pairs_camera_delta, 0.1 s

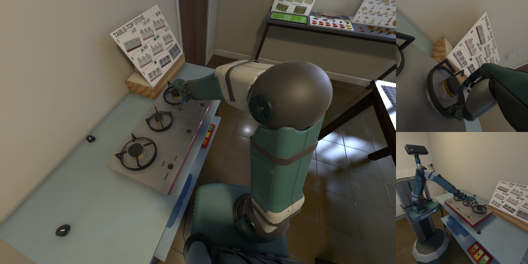R -83 -197 737, 0 17 99, -62 -78 14, 26, tips 14 18 124, 15 75 125, 6 44 63. Base. Camera 658, 0 -54 -84

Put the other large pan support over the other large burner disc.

position x=-1 y=+1 z=+6 rotation rx=+0.5 ry=-0.4 rz=+0.3 grip=-15 thumb thumb_x=+1 thumb_y=+15 thumb_z=-2 index index_x=+1 index_y=-14 index_z=-3 middle middle_x=+0 middle_y=+0 middle_z=+0 | base forward=+0 left=+0 turn_left=+0.0
